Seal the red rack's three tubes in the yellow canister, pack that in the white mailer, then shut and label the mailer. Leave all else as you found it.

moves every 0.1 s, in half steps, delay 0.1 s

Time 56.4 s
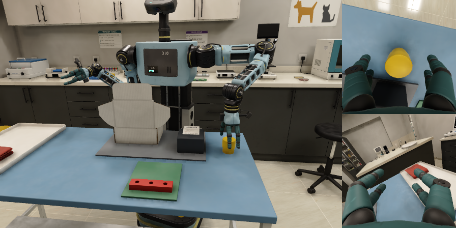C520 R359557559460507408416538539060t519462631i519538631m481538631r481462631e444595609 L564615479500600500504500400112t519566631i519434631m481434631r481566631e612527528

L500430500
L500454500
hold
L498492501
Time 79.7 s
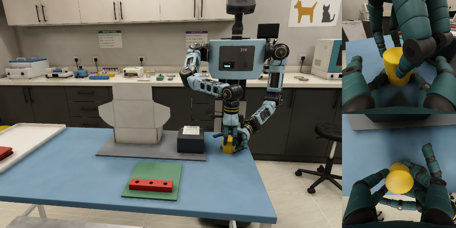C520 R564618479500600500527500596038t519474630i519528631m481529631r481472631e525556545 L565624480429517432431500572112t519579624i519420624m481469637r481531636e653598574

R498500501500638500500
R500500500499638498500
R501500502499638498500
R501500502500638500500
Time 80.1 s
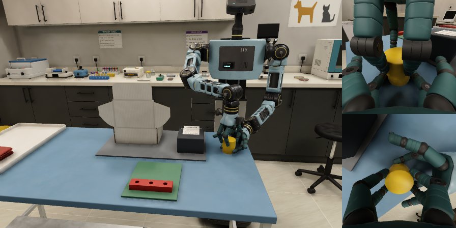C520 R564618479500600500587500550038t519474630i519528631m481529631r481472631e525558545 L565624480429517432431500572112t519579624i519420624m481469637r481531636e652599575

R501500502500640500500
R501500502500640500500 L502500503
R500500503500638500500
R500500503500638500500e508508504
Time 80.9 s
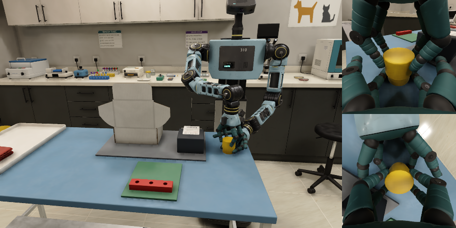C520 R564618479500600500550500413038t519473630i519528631m481529631r481472631e528562547 L565624480429517432431500572112t519579624i519420624m481469637r481531636e653598574

R498500501499640498500
R498500501500638500500
R500500503500638500500
R501500502498638501500
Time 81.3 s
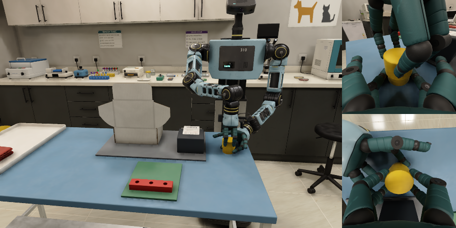C520 R564618479501600500483500401038t519473630i519528631m481529631r481472631e530565548 L565624480429517432431500572112t519579624i519420624m481469637r481531636e653598574

R500500503498638501500e514510505
R500500503498638501500
R498500501500638500500
R498500501500638500500 L501498502
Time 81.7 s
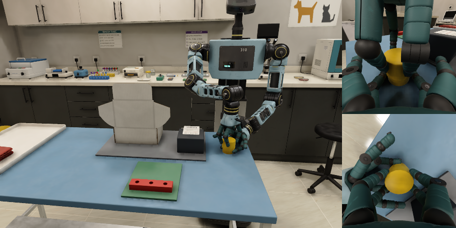C520 R564619479500600500413500450038t519473630i519528631m481529631r481472631e533567549 L565624480429517432431500572112t519579624i519420624m481469637r481531636e653598574

R500500503500638500500
R500500503498640501500
R500500503498636501500
R500500503498622501500e516508505
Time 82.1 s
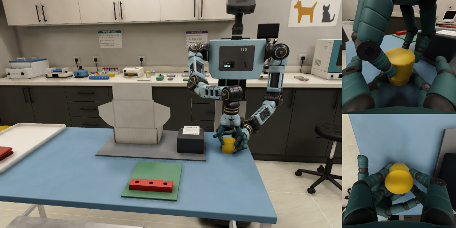C520 R564619479500600500403500526038t519473630i519528631m481529631r481472631e536569550 L565624480429517432431500572112t519579624i519420624m481469637r481531636e653598574

R500500503500600500500
R501500502500566500500t499525491i501459479m501458479r501541479
Ri501459479m501458479r501541479
Ri501459479m501458479r501541479
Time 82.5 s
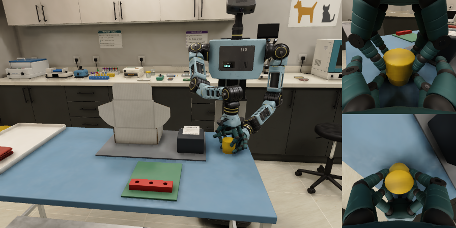C520 R564619479500600500435500576038t519473630i519528631m481529631r481472631e539571551 L565624480429517432431500572112t519579624i519420624m481469637r481531636e653598574

Ri501459479m501458478r501541479
Ri501459479m501458478r501541479
Ri501459479m501458479r501541479
R500498503t499513497i501477493m501477493r501523493
R500496503t500501500i500501500m500501500r500501500
R500494503t500498500i500502500m500502500r500498500
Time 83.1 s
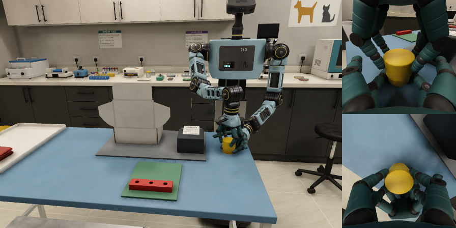C520 R564619479500600500439500580039t519473630i519528631m481529631r481471631e539571551 L565624480429517432431500572112t519579624i519420624m481469637r481531636e653598574

Rt500496500i500504500m500504500r500496500
Rt500493500i500506500m500505500r500494500
Rt499493500i500506500m500506500r500494500
Rt499495501i500504500m500503500
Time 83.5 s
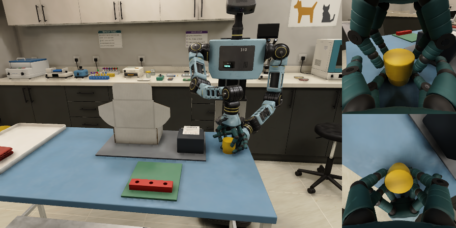C520 R564618479500600500439500580050t519467630i519534631m481534631r481467631e539571551 L565624480429517432431500572112t519579624i519420624m481469637r481531636e653598574

Rt499498501r500498500
hold
hold
R500500503500474500500
R500500503500446500500
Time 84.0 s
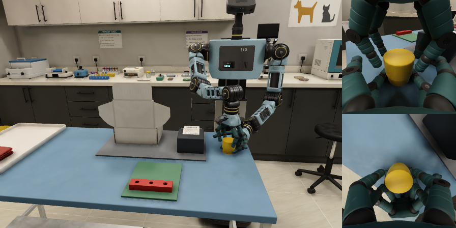C520 R564618479500600500439500579056t518464631i519536631m481536631r481464631e539571551 L565624480429517432431500572112t519579624i519420624m481469637r481531636e653598574

R500498503498414501500
R500498503498392501500
R500498503500378500500
R500500503500370500500
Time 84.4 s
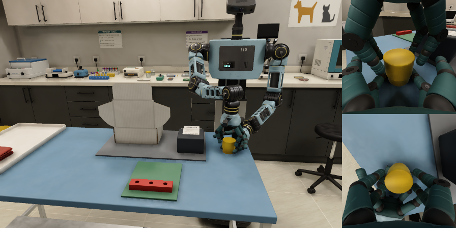C520 R564618479500600499409500542056t518464631i519536631m481536631r481464631e537570551 L565624480429517432431500572112t519579624i519420624m481469637r481531636e653598574

R498498501500368500500e477484490
R501498502500368500500
R500498503500368500500
R500498503500368500500
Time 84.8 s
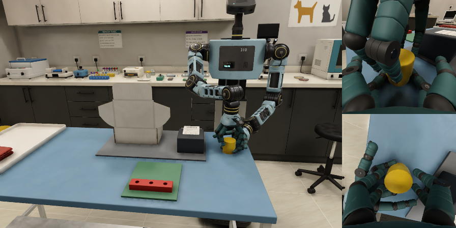C520 R564618479500600500403500478056t518464631i519536631m481536631r481464631e534568550 L565624480429517432431500572112t519579624i519420624m481469637r481531636e653598574

R500500503500366500500
R498498501500366500500
R500498503501366502500
R500498503501368502500
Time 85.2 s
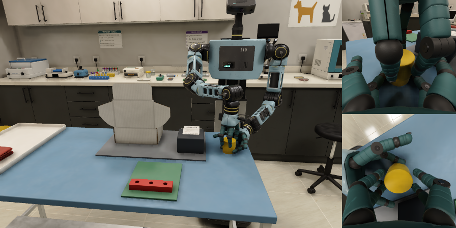C520 R564618479500600500453500412056t518464631i519536631m481536631r481464631e531566549 L565624480429517432431500572112t519579624i519420624m481469637r481531636e652598575

R500498503500368500500e486480491
R501500502500368500500
R500498503500368500500
R500500503500368500500
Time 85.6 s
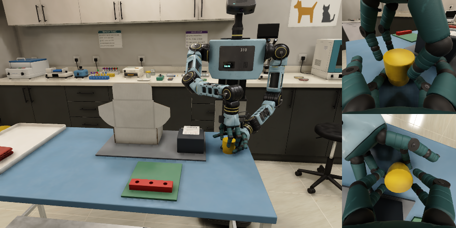C520 R564618479500600500526500403056t518464631i519536631m481536631r481464631e529564548 L565624480429517432431500572112t519579624i519420624m481469637r481531636e653598575

R500498503500366500500
R501498502500366500500
R501498502501366502500
R500498503500370503500
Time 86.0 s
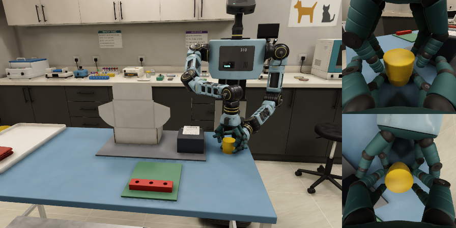C520 R564618479501600500585499447056t518464631i519536631m481536631r481464631e527561547 L565624480429517432431500572112t519579624i519420624m481469637r481531636e653598575

R500498503500384500500
R500500503500404500500
R500498503500438500500
hold
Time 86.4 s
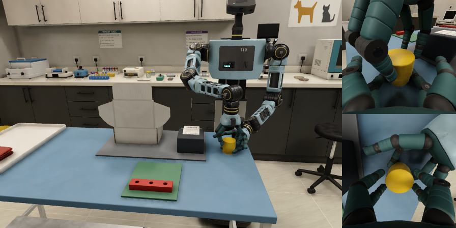C520 R564618479500600500600500503056t518464631i519536631m481536631r481464631e526560546 L565624480429517432431500572112t519579624i519420624m481469637r481531636e653598575

R501498502
hold
hold
hold
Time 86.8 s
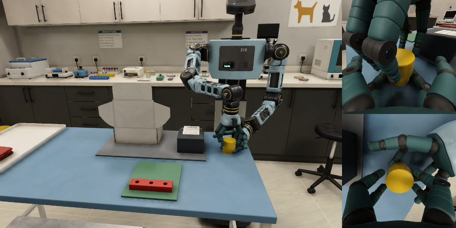C520 R564618479500600500599500517056t518464631i519536631m481536631r481464631e526559546 L565624480429517432431500572112t519579624i519420624m481469637r481531636e653598575

Rt500512500i500488500m500488500r500512500
hold
Rt500512500i500488500m500488500r500512500
Rt500505498i500491498m500492498r500507498
Rt500516494i500473491m500475491r500523492
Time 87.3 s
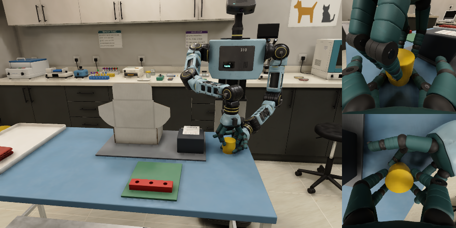C520 R564618479500600500599500517044t518471632i519531632m481530632r481471632e526559546 L565624480429517432431500572112t519579624i519420624m481469637r481531636e653598575

Rt500526489i500459481m500460481r500538482
Rt500529489i500457479m500458479r500541480
Rt500528489
hold
hold
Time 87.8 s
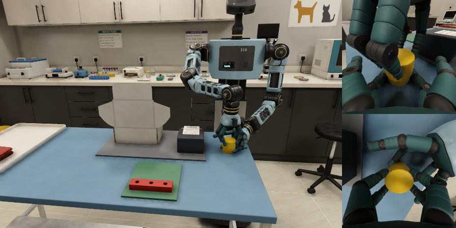C520 R564619479500600500599500517040t519473630i519529631m481528631r481473631e526559546 L565624480429517432431500572112t519579624i519420624m481469637r481531636e653598574

R500502503500514500500t499527490
R500508503500530500500
R500514503500542500500e504502499
R500516503500550500500
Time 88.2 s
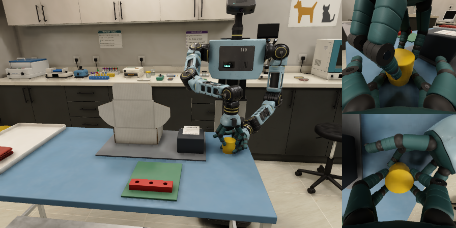C520 R564619479500600500599500510040t519473630i519529631m481528631r481473631e526560546 L565624480429517432431500572112t519579624i519420624m481469637r481531636e653598574

R498518501500562500500
R498516501500576500500
R498516501500586500500
R500516503502592499500
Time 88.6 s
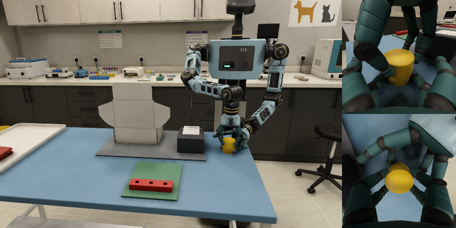C520 R564619479500600499596499472040t519472630i519529631m481528631r481473631e527560546 L565624480429517432431500572112t519579624i519420624m481469637r481531636e653598574

R498516501502592499500
R500516503502588499500
R500516500500576500500
R501516502500562500500
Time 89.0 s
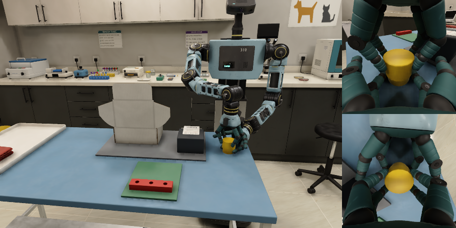C520 R564619479500600499571499429040t519472630i519529631m481528631r481473630e528562547 L565624480429517432431500572112t519579624i519420624m481469637r481531636e653598574

R498516501500542500500
hold
R498516501
hold
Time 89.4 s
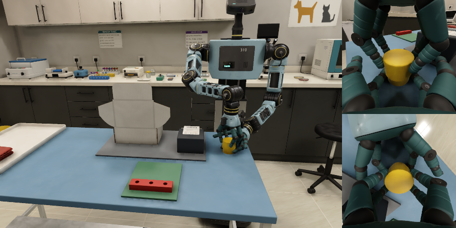C520 R564619479500600499554499416040t519472630i519529631m481528631r481473630e529563547 L565624480429517432431500572112t519579624i519420624m481468637r481530636e653598574

hold
R498516501500512500500
R498516501500524500500
R498516501502532499500
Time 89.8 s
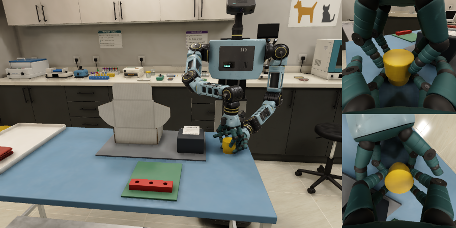C520 R564619479500600499552499415040t519472630i519529631m481528631r481473630e529563547 L565624480429517432431500572112t519579624i519420624m481468637r481530636e653598574

R498516501502536499500
R498516501500544500500
R497516502500550500500
R497516502500550500500
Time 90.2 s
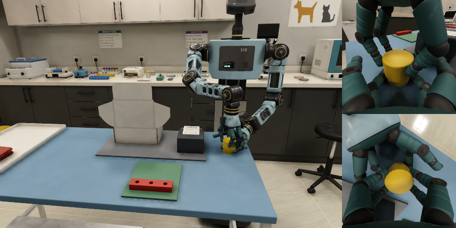C520 R564619479500600500533500406040t519472630i519529631m481528631r481473630e529563547 L565624480429517432431500572112t519579624i519420624m481468637r481529636e653598574

R497516502500544500500
R497516502500530500500
hold
hold
